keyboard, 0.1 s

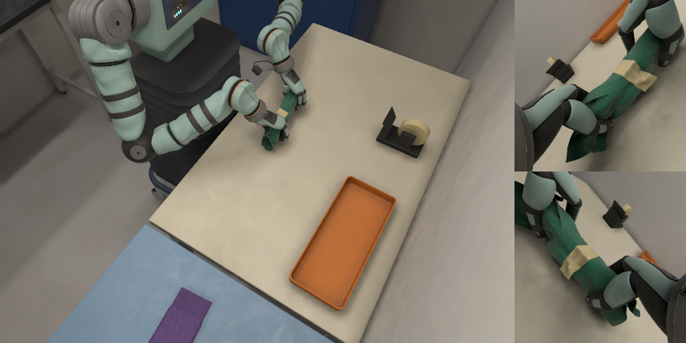R 46 871 663, 2 100 8, 97 0 -25, 15, tips 14 23 105, 17 50 106, 3 51 104. L 100 871 779, -6 100 -7, -81 0 59, 11, tips 13 -28 104, 17 -54 106, 4 -49 104. Base. Camera 883, -1 85 52, 100 1 0

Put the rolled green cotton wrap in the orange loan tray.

R> r4 x1 L> d1 r4
